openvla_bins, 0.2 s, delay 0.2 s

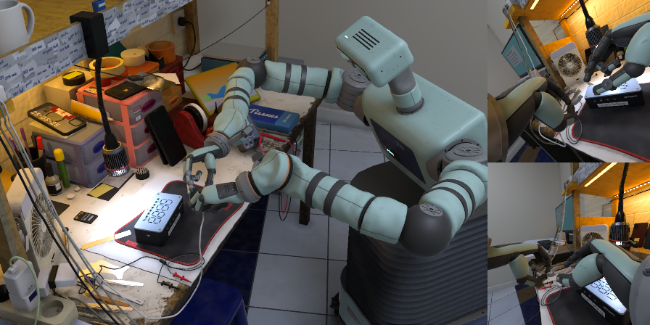R -96 53 1102, 7 90 -44, -89 -14 -43, 8, tips 13 25 104, 13 54 105, 6 37 62. L -90 107 1075, -42 61 67, 87 8 48, 0, tips 15 -33 90, 16 -45 91, 6 -38 53. Camera 780, -2 -84 -55

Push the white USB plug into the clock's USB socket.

129 136 124 128 129 128 28 128 128 128 128 128 128 128 128 128 128 128 128 128 128 128 0 128 128 128 128 128 128 128 128 128
